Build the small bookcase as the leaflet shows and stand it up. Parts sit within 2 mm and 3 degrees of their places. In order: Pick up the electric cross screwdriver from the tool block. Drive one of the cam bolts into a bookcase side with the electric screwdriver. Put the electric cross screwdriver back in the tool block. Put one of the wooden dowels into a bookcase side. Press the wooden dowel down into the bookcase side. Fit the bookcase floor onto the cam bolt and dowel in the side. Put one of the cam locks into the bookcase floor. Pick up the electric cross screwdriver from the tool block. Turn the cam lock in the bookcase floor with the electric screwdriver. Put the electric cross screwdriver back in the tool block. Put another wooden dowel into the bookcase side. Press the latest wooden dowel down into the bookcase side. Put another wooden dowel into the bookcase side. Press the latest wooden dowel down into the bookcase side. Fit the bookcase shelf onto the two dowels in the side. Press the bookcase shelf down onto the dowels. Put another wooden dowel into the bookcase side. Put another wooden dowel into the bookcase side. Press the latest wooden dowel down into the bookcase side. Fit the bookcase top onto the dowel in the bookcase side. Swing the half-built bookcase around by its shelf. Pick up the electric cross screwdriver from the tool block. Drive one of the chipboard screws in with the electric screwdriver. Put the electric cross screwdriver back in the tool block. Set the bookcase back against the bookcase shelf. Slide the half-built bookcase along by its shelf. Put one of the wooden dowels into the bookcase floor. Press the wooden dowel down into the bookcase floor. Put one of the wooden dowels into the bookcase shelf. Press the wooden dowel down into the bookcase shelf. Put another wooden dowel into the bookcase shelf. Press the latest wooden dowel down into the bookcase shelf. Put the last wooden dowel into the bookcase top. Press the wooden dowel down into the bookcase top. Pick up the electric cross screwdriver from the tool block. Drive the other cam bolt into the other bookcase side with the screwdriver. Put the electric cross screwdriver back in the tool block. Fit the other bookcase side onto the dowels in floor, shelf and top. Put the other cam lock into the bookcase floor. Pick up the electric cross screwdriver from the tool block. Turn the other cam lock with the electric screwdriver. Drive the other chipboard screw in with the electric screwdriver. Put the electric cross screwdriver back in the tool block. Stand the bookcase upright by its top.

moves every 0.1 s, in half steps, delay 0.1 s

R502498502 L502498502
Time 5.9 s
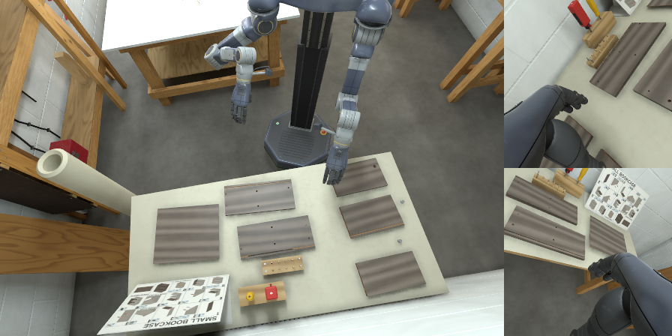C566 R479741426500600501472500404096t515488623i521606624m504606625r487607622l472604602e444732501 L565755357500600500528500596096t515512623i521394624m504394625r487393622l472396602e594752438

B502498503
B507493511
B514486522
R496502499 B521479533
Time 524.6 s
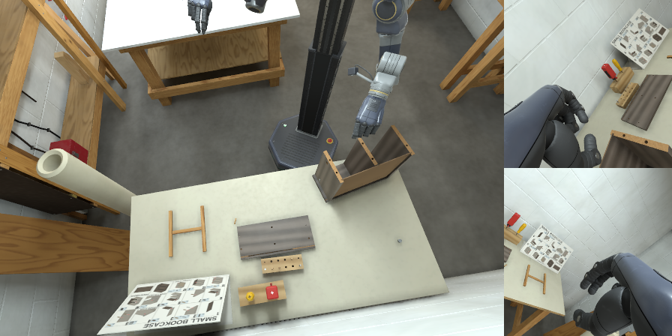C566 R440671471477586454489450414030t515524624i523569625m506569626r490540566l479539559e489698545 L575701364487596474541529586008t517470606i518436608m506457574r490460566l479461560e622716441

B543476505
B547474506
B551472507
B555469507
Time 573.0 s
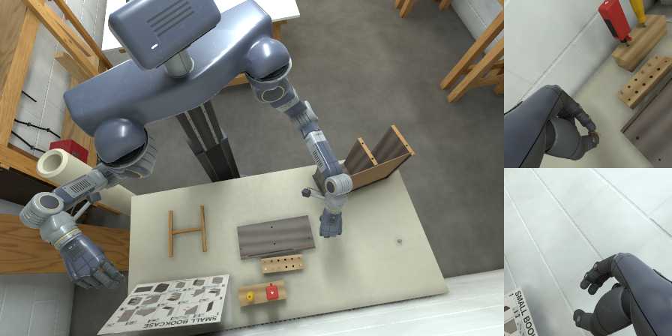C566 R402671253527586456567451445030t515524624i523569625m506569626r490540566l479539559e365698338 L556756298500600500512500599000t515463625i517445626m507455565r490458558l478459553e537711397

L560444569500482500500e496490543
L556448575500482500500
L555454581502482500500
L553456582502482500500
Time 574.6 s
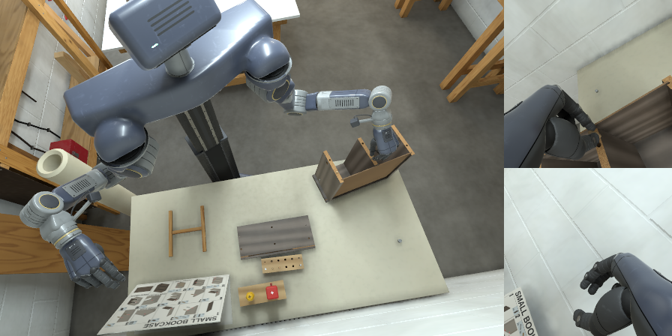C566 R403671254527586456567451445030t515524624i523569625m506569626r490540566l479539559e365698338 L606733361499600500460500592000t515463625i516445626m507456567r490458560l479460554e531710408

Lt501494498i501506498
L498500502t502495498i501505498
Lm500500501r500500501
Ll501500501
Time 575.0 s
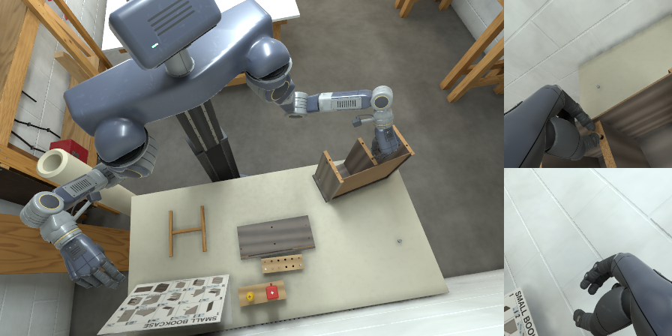C566 R402671254527586456567451445030t515524624i523569625m506569626r490540566l479539559e365698338 L607734362500600500460500592000t516463624i516445626m507456566r490458559l478460554e531710407

L500502502t501494499m500500502
L500506502e497506490
Le496508484
L498502502
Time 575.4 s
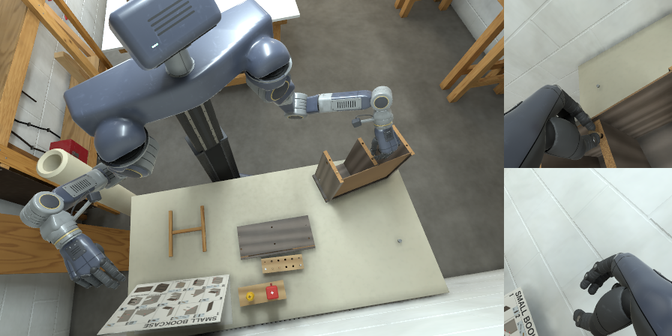C566 R403671254527586456567451445030t515524624i523569625m506569626r490540566l479539559e365698338 L607735362500600500460500592000t516463625i516445626m507456568r490458560l479460554e531711405

L498500502
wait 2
L498500502
L498502502
L500504500498500500500t500495498
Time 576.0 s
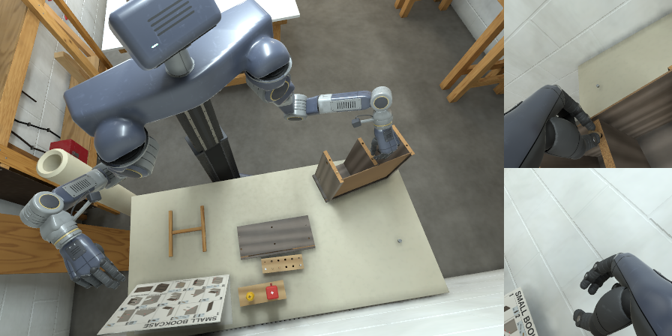C566 R402671254527586456567451445030t515524624i523569625m506569626r490540566l479539559e365698338 L607735362500600500460500592000t516463625i516445626m507456568r490458560l479460554e530711405

L500504500
Le499504490
L498504502
L498506500e496506488
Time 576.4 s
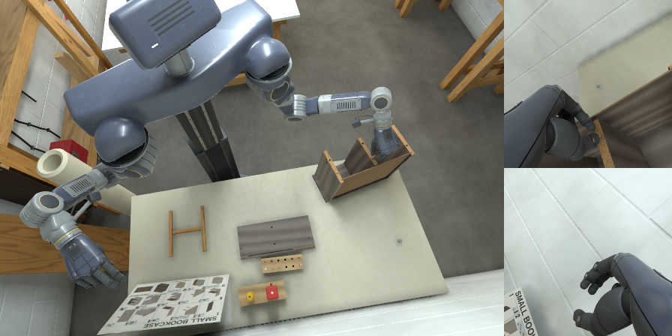C566 R402671254527586456567451445030t515524624i523569625m506569626r490540566l479539559e365698338 L607736362500600499460500592000t515463624i516445626m507456568r490458560l479460554e530712403

L498504500e498504486
L498502502
hold
hold
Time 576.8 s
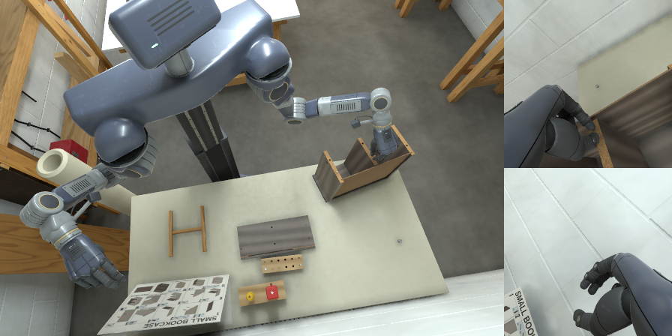C566 R402671253527586456567451445030t515524624i523569625m506569626r490540566l479539559e365698338 L607737362500600499460500592000t515463624i516445626m507456568r490458560l479460554e530712402

hold
Lt500498499i500503499
Lt500501500i500501500
Lt500502500i500499500
Lt500503500i500497500
Lt500504500i500496499
Lt500504500i499494499m500500502r500500502l500500501
Lm500501503l500501502
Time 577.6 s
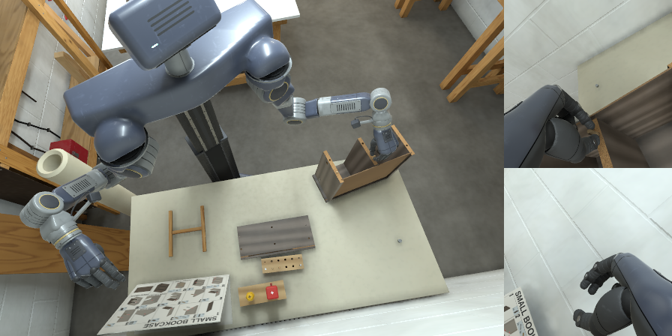C566 R402671254527586456567451445030t515524624i523569625m506569626r490540566l479539559e365698338 L607737362500600500460500592003t515466624i516441625m507456568r490458560l479460554e530712402

Li499497500m500501504l500502503
Lm499501503r500500502l501501503
Lm499500502r500500502l500500502
L500494502m500500502r500500502l500500502
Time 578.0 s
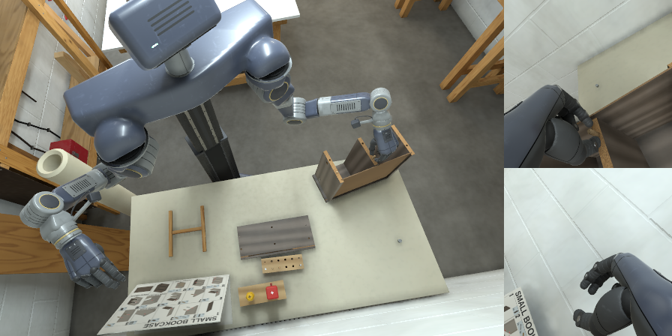C566 R402671254527586456567451445030t515524624i523569625m506569626r490540566l479539559e365698338 L607737362500600500460500592006t515468624i515437625m506457572r490459563l479461558e530712402

L501486504i500501500m500499502r500500502
L501482506
L501480504r500501501
L502484498r500501501
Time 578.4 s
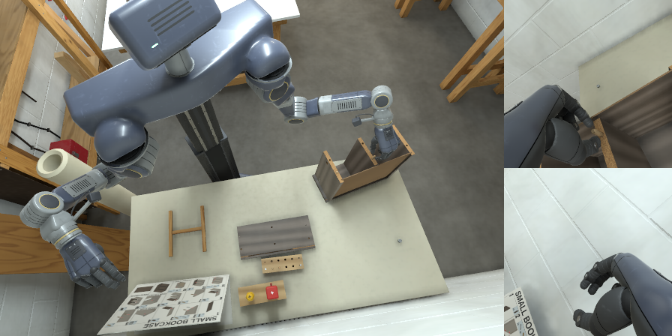C566 R402671254527586456567451445030t515524624i523569625m506569626r490540566l479539559e365698338 L607734363500600499460500592006t515468624i515438625m506456574r490459565l478461559e531712402

L503492490
L504498485
L506500485
L505500489
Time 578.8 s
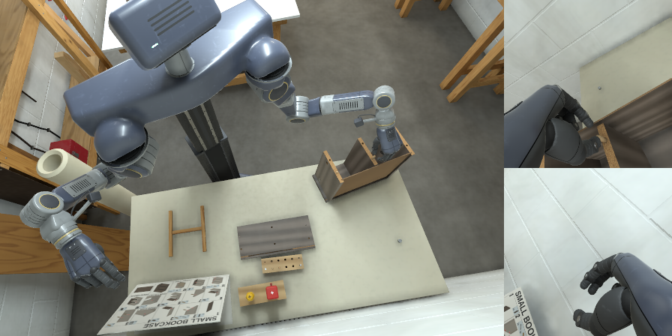C566 R402671254527586456567451445030t515524624i523569625m506569626r490540566l479539559e365698338 L608733360500600499460500592006t515468624i515438625m506456574r490460566l478461559e533711402

hold
hold
hold
L498502500
hold
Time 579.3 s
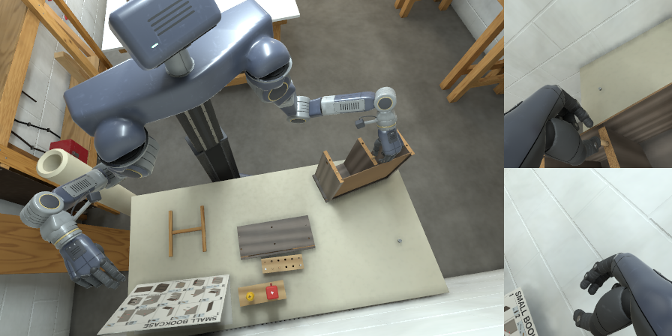C566 R402671254527586456567451445030t515524624i523569625m506569626r490540566l479539559e365698338 L608733359500600499460500592006t515468624i515438625m506456574r490460566l478461559e533711402

L500504500
L500506500
L498508502
L498510502
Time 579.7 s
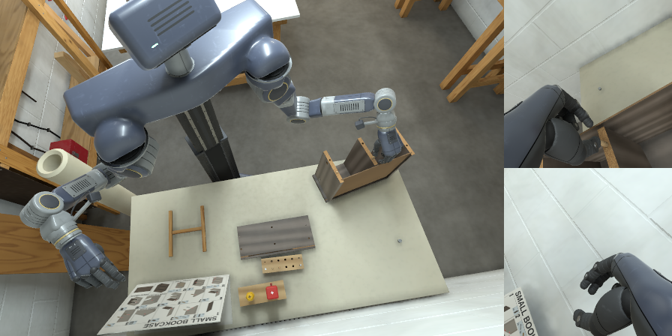C566 R402671254527586456567451445030t515524624i523569625m506569626r490540566l479539559e365698338 L608734359500600500460500592006t515468624i515438625m506456574r490460566l478461559e533711402

L498514502
L500520500
L500524500t500502501
L500526500
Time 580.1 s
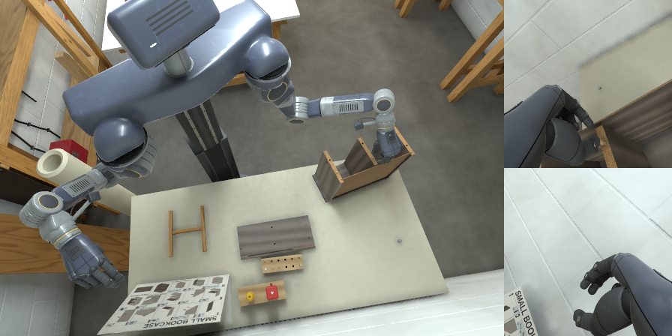C566 R402671254527586456567450445030t515524624i523569625m506569626r490540566l479539559e365698338 L608735359500600500460501592005t515467624i515438625m506456574r490460566l478461559e532711401

L500532500t500503501
L500536498
L502538498t500505502
L502542498
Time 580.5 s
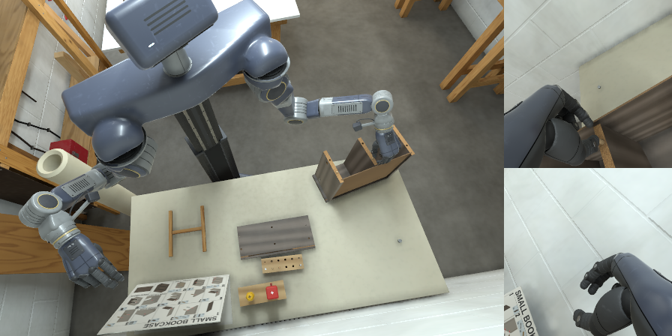C566 R401671254527586456567450445030t515524624i523569625m506569626r490540566l479539559e365698338 L608737359501600500460501592004t515466623i515438625m506456574r490460566l478461559e532712401

L502548498t501506502
L502550498t501507502
L502548498t501508503
hold
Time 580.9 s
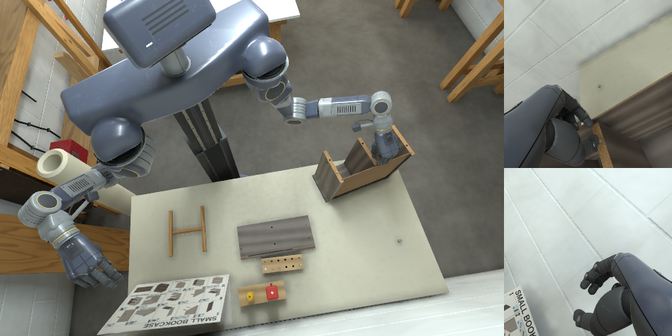C566 R401671254528585456567450445030t515524624i523569625m506569626r490540566l479539559e365698338 L608738360502600500460501592003t515465623i515438625m506456574r490460566l478461559e531712401

L503544496t501510504
Lt501511504
Lt501512504
L501546496
L501548496t501513503
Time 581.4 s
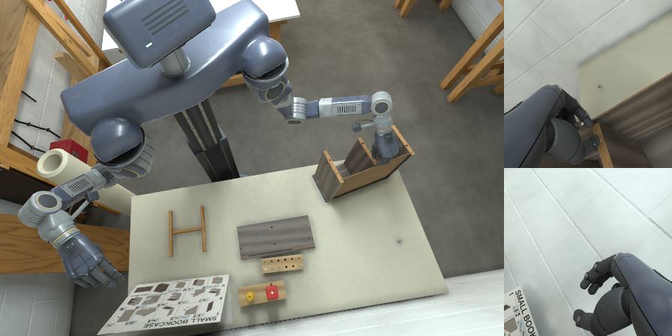C566 R401671254528585456567450445030t515524624i523569625m506569626r490540566l479539559e365698338 L608738359502600500460501591004t515466624i515438625m506456574r490460566l478461559e531712401

L502550498t501513503
L502552498t501513503
Lt501513503
Lt501514503
hold
Lt501515503
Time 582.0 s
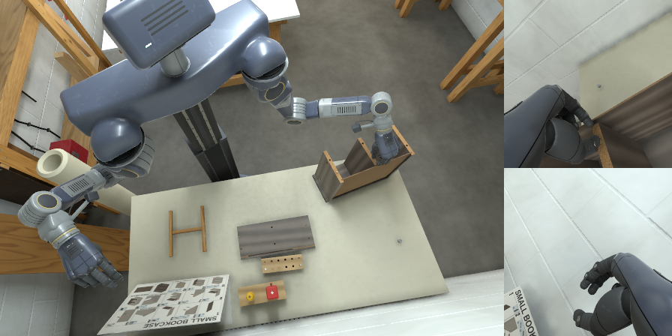C566 R401671254528585456567450445030t515524624i523569625m506569626r490540566l479539559e365698338 L608739359502600500460501592004t515466624i515438625m506456574r490460566l478461559e531712401

hold
L500546498t501516503
L500532498
L500518500t501516503
L500504502
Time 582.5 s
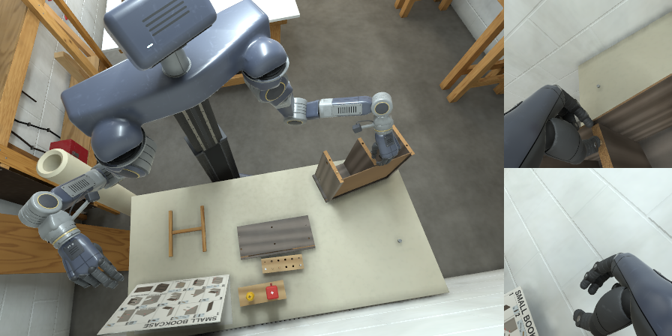C566 R402671254527586456567450445030t515524624i523569625m506569626r490540566l479539559e365698338 L609738359501600500460500592007t515469625i515438625m506456574r490460566l478461559e532712401

L498488502
L498474502
L491466495t499492498
L476478473500502500500t499488497e498500500
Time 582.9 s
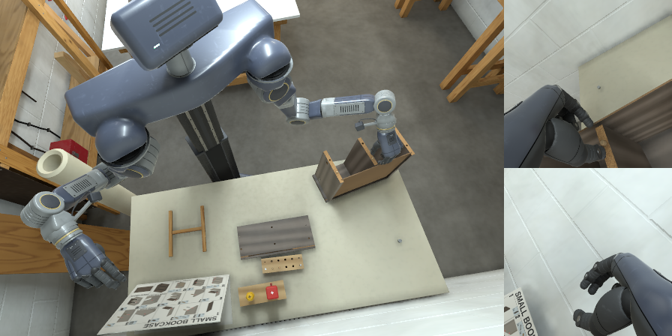C566 R403671254527586456567451445030t515524624i523569625m506569626r490540566l479539559e364698337 L608734358500600500460500592019t516481627i515438625m506456574r490460566l478461559e533712401

L461492451500506500500t499488497
L449498432500508500500t500494499
L443500419500508500500
L442506415500508500500
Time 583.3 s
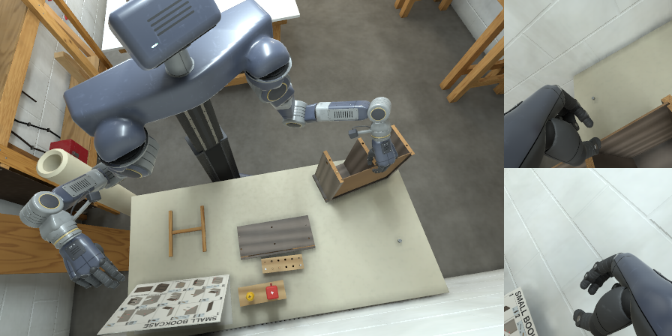C566 R402671254527586456567451445030t515524624i523569625m506569626r490540566l479539559e364698338 L598733344500600500465500594007t515469624i515438625m506456574r490460566l478461559e529714397

L442512417500508500500
L444516417500508500500
L445520419498508500500
L441524423498508500500e482508486
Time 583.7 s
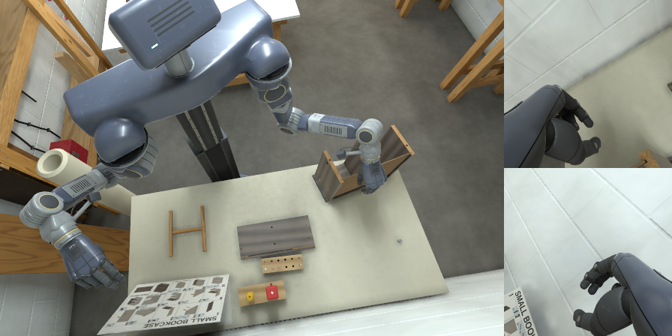C566 R402671253527586456567451445030t515524624i523569625m506569626r490540566l479539559e365698338 L586736326500600500470500596007t515469625i515438625m506456574r490460566l478461559e524716392

L436528428500508500500e476508489
L429530435500506498500e466510484
L424532442500506498500
L422534446498506500500
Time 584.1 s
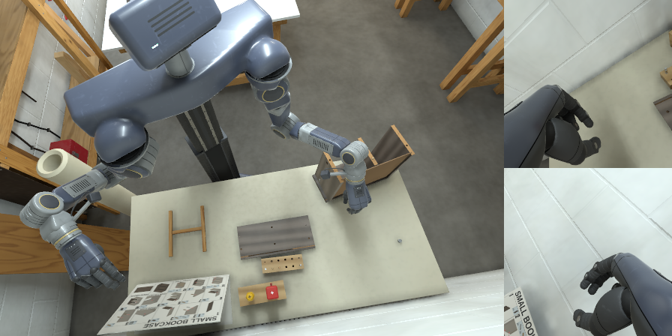C566 R402671253527586456567451445030t515524624i523569625m506569626r490540566l479539559e364698337 L570743311500600501475500597007t515469625i515438625m506456574r490460566l478461559e518718389

L420536448498508500500
L423542450500508500500
L425546450500506500500
L427548451500506500500
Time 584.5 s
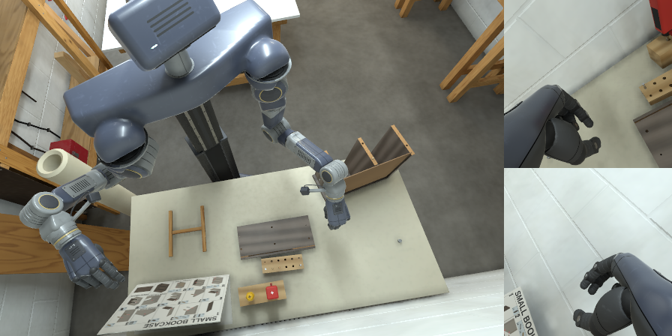C566 R402671253527586456567451445030t515524624i523569625m506569626r490540566l479539559e364698337 L553752299500600500481500598007t515469625i515438625m506456574r490460566l478461559e510719387

L427550453500506500500
L429554453498506500500
L433556450498506500500
L437560448500508500500
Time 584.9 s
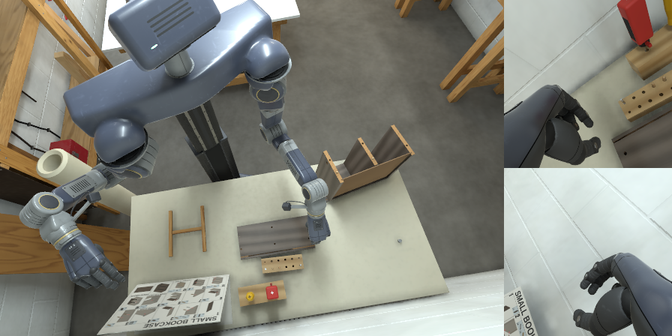C566 R402671253527586456567451445030t515524624i523569625m506569626r490540566l479539559e364698337 L537764288500600500485500599007t515469625i515438625m506456574r490460566l478461559e510719386

L442562447500506500500e566492481
L446562447498506500500
L451560450498506500500
L458550457498504500500
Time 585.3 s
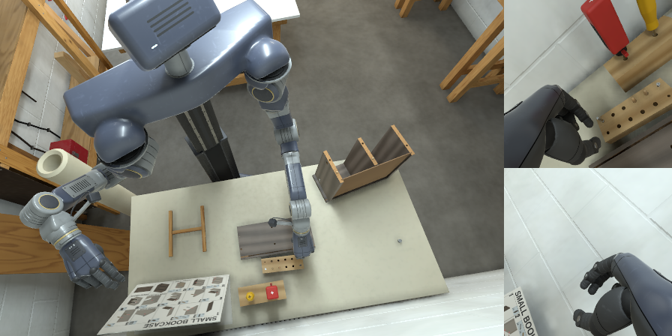C566 R402671253527586456567451445030t515524624i523569625m506569626r490540566l479539559e364698337 L525778276500600501491499600007t515469625i515438625m506456574r490460566l478461559e524717379

L470534470498502500500
L486514486
hold
L503498504
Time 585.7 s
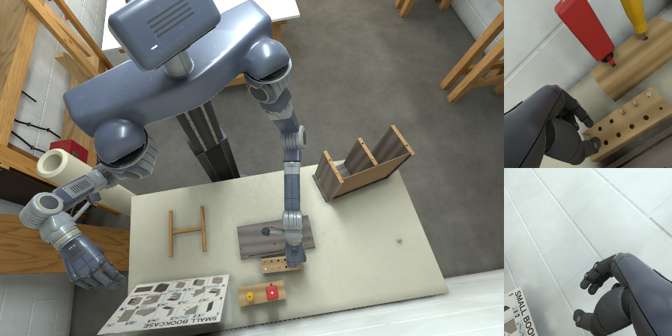C566 R402671253527586456567451445030t515524624i523569625m506569626r490540566l479539559e365698338 L521782271500600500492500600007t515469625i515438625m506456574r490460566l478461559e527716374

hold
hold
L500500502
hold
L503500504
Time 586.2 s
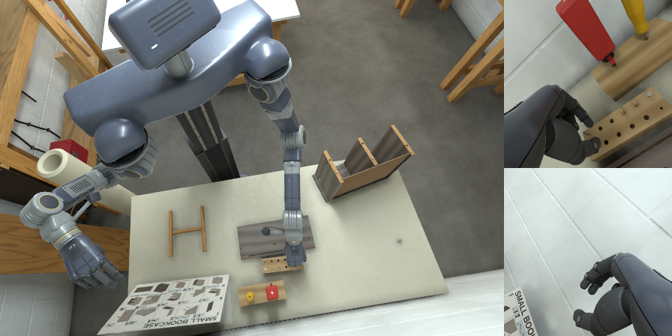C566 R402671253527586456567451445030t515524624i523569625m506569626r490540566l479539559e364698337 L521782271500600500492500600007t515469625i515438625m506456574r490460566l478461559e526716374

hold
hold
hold
B498496506
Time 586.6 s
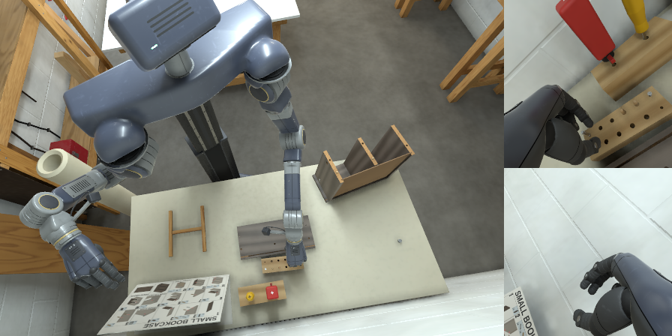C566 R402671253527586456567451445030t515524624i523569625m506569626r490540566l479539559e365698338 L521783272500600500492500600007t515469625i515438625m506456574r490460566l478461559e526716374

B494488519
B491481529
B492483525
hold
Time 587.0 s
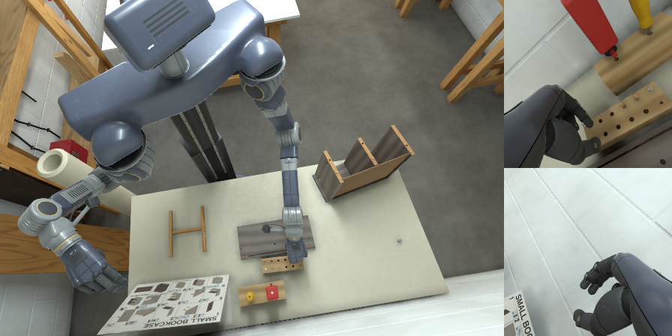C566 R403671250530586458571450450030t515524624i523569625m506569626r490540566l479539559e360698331 L521783276500600500485500599007t515469625i515438625m506456574r490460566l478461559e519716379

hold
hold
hold
L502500502
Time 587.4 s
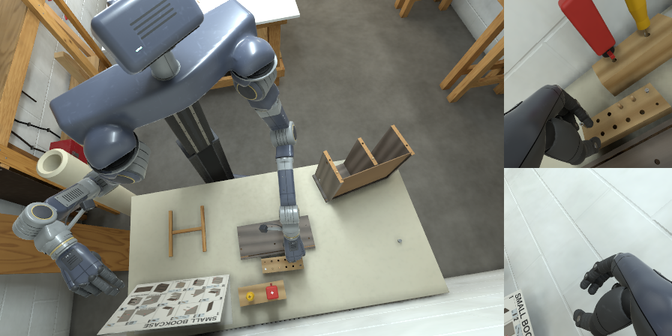C566 R404671250530586458571451450030t515524624i523569625m506569626r490540566l479539559e360698331 L522783276500600500485500599007t515469625i515438625m506456574r490460566l478461559e519716379

hold
hold
hold
hold
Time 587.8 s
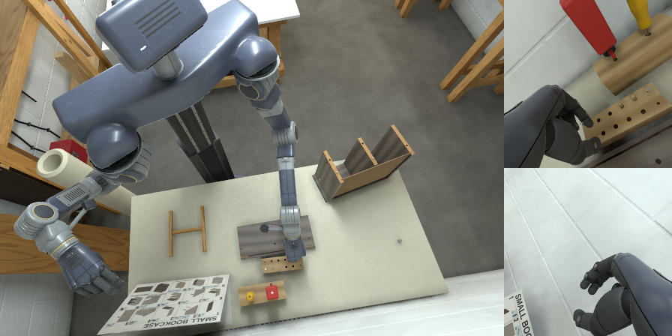C566 R403671249530586458571450450030t515524624i523569625m506569626r490540566l479539559e360698331 L520782276500600500485500599007t515469625i515438625m506456574r490460566l478461559e519716378

hold
L482512488
L458524471
L438530458
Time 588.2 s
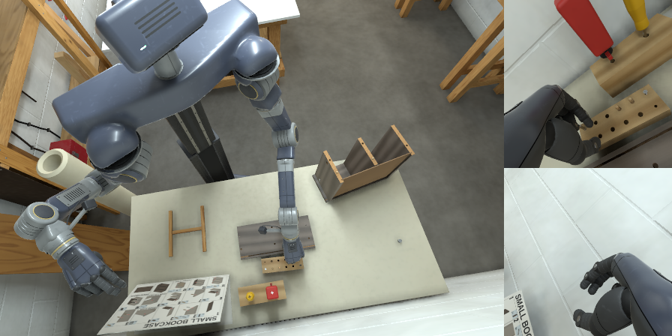C566 R404671250530586458571451450030t515524624i523569625m506569626r490540566l479539559e360698331 L516785273500600500485500599007t515469625i515438625m506456574r490460566l478461559e520715374

L433534452
L440532458
L454524470
L476510485
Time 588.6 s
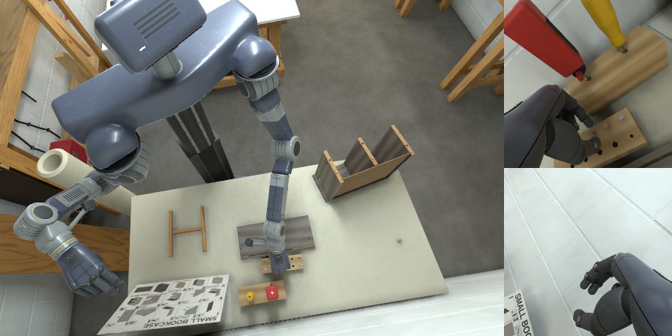C566 R403672249530586458571451449030t515524624i523569625m506569626r490540566l479539559e360698331 L504792263500600500485500599007t515469625i515438625m506456574r490460566l478461559e518712360

L494502499
hold
hold
L500510500
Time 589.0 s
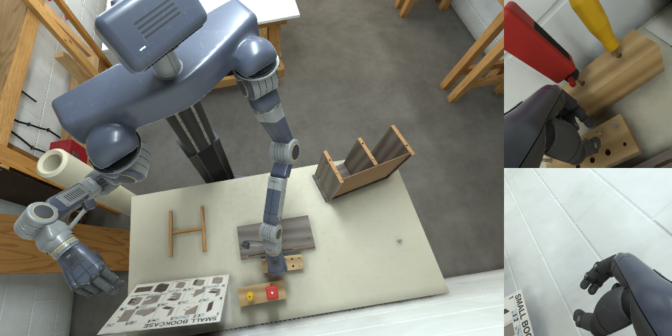C566 R403671250530586458571451450030t515524624i523569625m506569626r490540566l479539559e360698331 L503793263500600500485500599007t515469625i515438625m506456574r490460566l478461559e518712359

L500522498
L500524498
L500520502
L501510504
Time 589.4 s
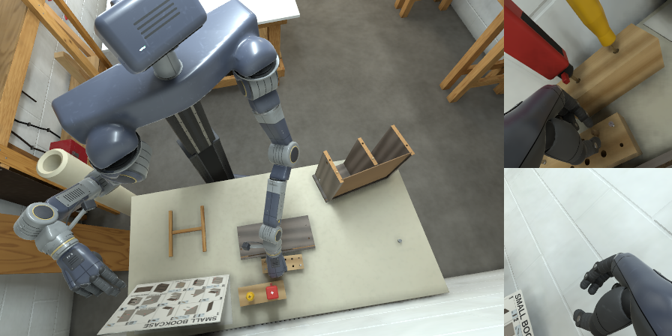C566 R403671249530586458571451450030t515524624i523569625m506569626r490540566l479539559e360698331 L503798262500600500485500599007t515469625i515438625m506456574r490460566l478461559e517711356

hold
hold
hold
Lt500496500i500503500
L498500500t500495500i500504500
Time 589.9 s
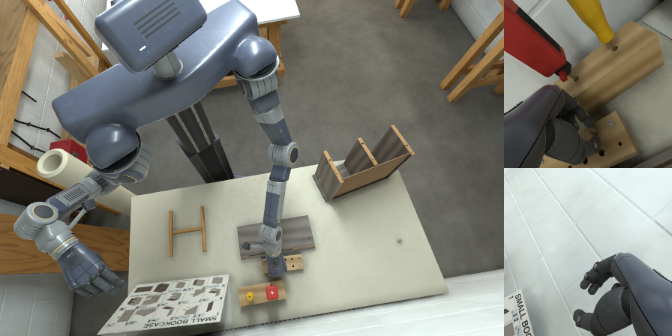C566 R403671250530586458571451450030t515524624i523569625m506569626r490540566l479539559e360698331 L503798262500600500485500599007t515469625i515438625m506456574r490460566l478461559e516711356

Lt500495500
Lt500495500i501504500
Lt500495500i501504500
Lt500495500i501504500
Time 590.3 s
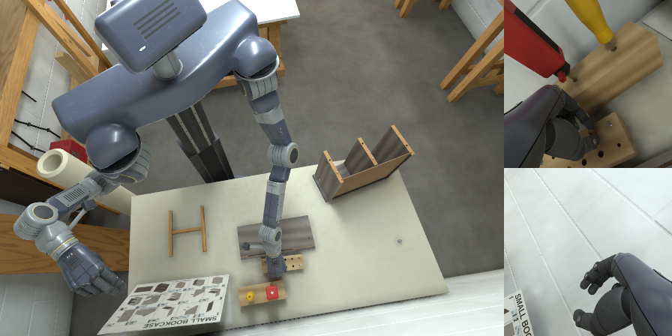C566 R403671249530586458571451450030t515524624i523569625m506569626r490540566l479539559e360698331 L502798262500600500485500599000t515463625i516442625m506456574r490460566l478461559e516711356

Lt500497499i500503499
Lt501493497i501507497m500500497r500500497l501499498
hold
Lt501491497i501508497m500500497r500500497l501499497
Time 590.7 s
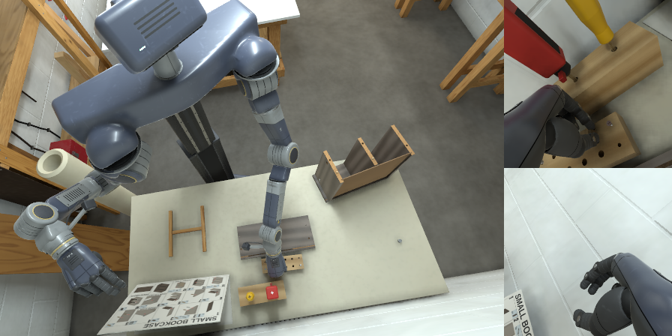C566 R403671249530586458571451450030t515524624i523569625m506569626r490540566l479539559e360698331 L502798262500600500485500599000t515462624i516444625m506456573r490460564l479461558e516711356

Li501508498m500500497r500500497
Lm500500497l500500498
Lm500500497r500500497l500500498
hold
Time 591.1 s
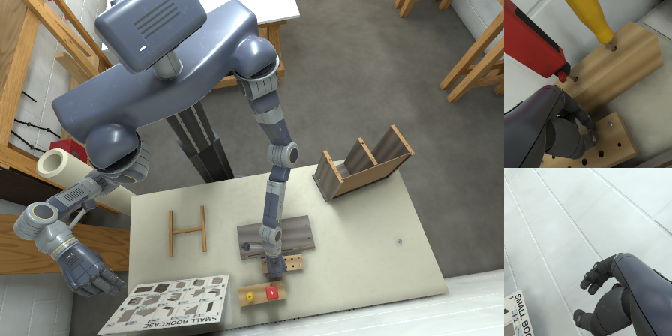C566 R403671249530586458571451450030t515524624i523569625m506569626r490540566l479539559e360698331 L502798262500600500485500599000t515461624i516444626m506456569r490460561l479460556e516711356

Lm500500497r500499497l500499498
hold
L500494502
L500488502m500500498r500499499l500499499
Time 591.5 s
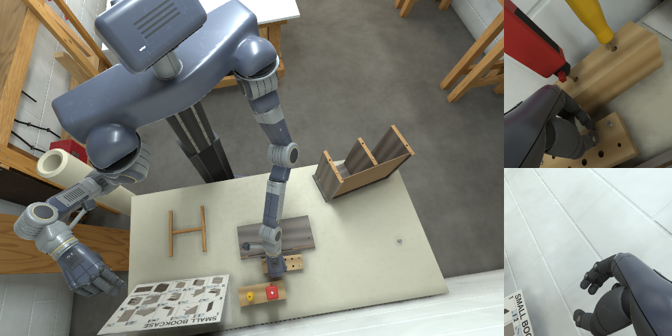C566 R403671249530586458571451450030t515524624i523569625m506569626r490540566l479539559e360698331 L502798262500600500485500599000t515461624i516444626m506456566r490459558l478459553e516711356

L501484504
L501480504500502500500
L500476502
L498474502
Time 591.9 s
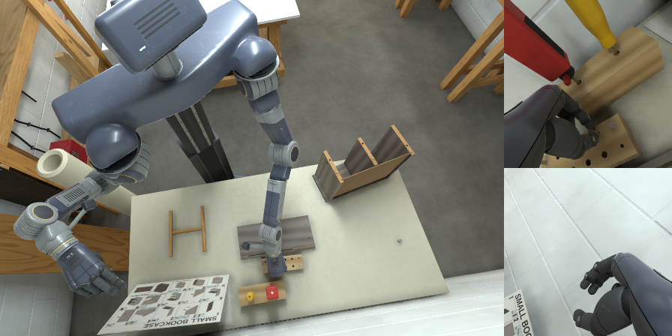C566 R403671249530586458571451450030t515524624i523569625m506569626r490540566l479539559e360698331 L503794262500600500486500599000t515461624i516444626m506456565r490458558l478458552e518712358

L499472504
L501472504
L502482502
L500494502
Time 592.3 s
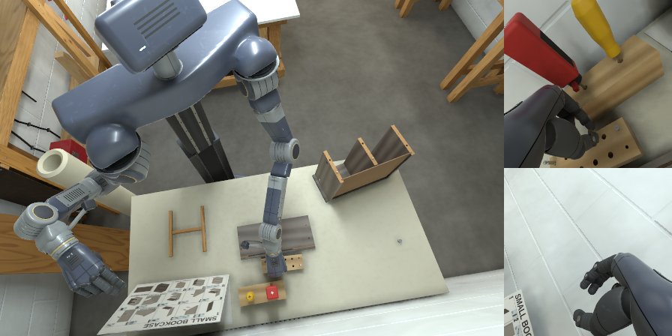C566 R403671249530586458571451450030t515524624i523569625m506569626r490540566l479539559e360698331 L502789262500600500486500599000t515461624i516444626m506456565r490458558l478458552e518712360

hold
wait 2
L513476518498498500500e509506525
L527452535
L539434549500498500500
